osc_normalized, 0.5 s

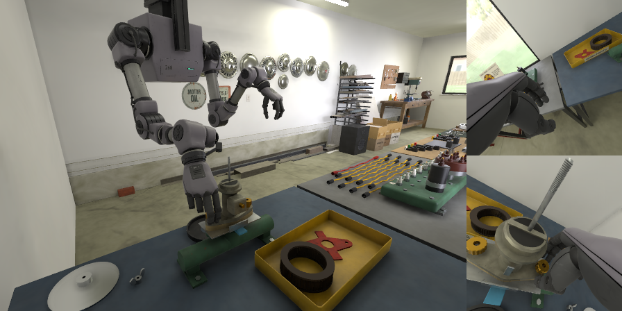R 596 -326 150, 3 6 -100, 87 -49 0, 35, tips 12 21 124, 23 72 125, 5 71 126, -12 42 60, -27 39 54. L 410 271 328, 0 0 -100, -100 0 0, 36, tips 15 -21 125, 23 -72 126, 5 -73 126, -11 -40 66, -27 -38 59. Base. Camera 973 -670 466, -62 72 -30, 76 65 -1

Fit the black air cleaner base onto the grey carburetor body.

[0.000, 0.000, 0.081, 0.000, 0.000, 0.000, 0.24, 0.009, 0.007, 0.002, -0.004, -0.009, 0.000, 0.000, 0.000, 0.000, 0.002, -0.012, 0.033, 0.001, -0.002, 0.014, 0.000, 0.000, 0.000, 0.000, 0.000, 0.000, 0.24, 0.000, 0.000, 0.000, 0.000, 0.000, 0.000, 0.000, 0.000, 0.000, 0.000, 0.000, 0.000, 0.000, 0.000, 0.000, 0.000, 0.000, 0.000]
